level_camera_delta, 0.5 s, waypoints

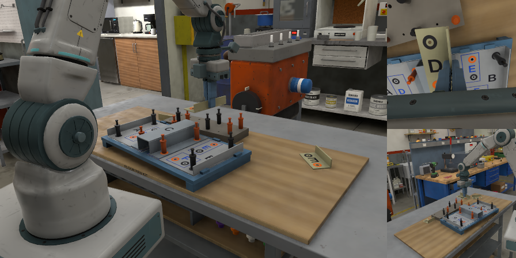R 36 248 875, 0 100 0, 63 0 -78, 2. Camera 1254, -2 35 94, 100 5 0

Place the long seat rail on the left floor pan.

R322508528499491500498
